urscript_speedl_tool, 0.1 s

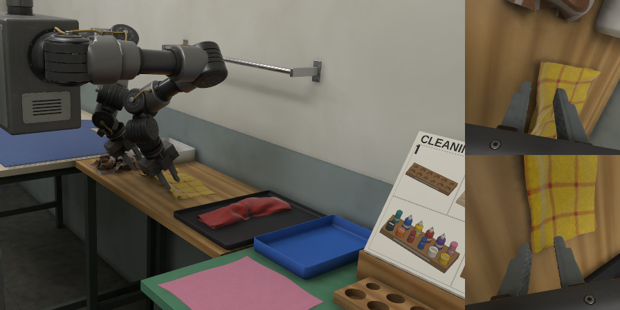R -159 543 1578, 38 85 37, 67 -53 53, 28. L -294 541 1749, 43 84 32, 66 -54 52, 28. Base. Camera 598, 1 27 96, 100 -5 0

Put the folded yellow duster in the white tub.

speedl(in_tool([-0.002, 0.020, -0.016, 0.00, 0.00, 0.00]), a=5) # right
rq_move(191) # right
speedl(in_tool([-0.004, 0.015, -0.027, 0.00, 0.00, 0.00]), a=5) # left
rq_move(190) # left
set_base([0.000, 0.000, 0.00])
